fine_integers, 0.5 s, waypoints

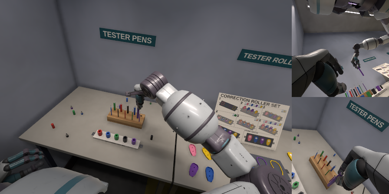R 642 -175 1106, 9 4 -100, 89 44 9, 0, tips 21 45 153, 24 72 155, 9 55 79. L 292 177 967, 78 -57 -26, -21 15 -97, 30, tips 22 -33 154, 30 -83 155, 6 -84 154. Base. Camera 74 -304 1598, 79 13 -60, 23 -97 8
64155,-17453,110594,16356,26187,1219,0,2129,4459,15299,2412,7203,15468,873,5513,7877,29247,17697,96670,-9681,19049,-14610,2965,2164,-3317,15367,2965,-8291,15452,603,-8353,15438,0,0,0

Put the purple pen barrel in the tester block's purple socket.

57562,-17794,104259,16443,26182,1123,0,2220,5112,15115,2504,6548,15279,867,5421,7906,29325,17675,96567,-9699,19050,-14598,2981,2178,-3318,15372,2965,-8338,15498,603,-8366,15453,10,-67,6
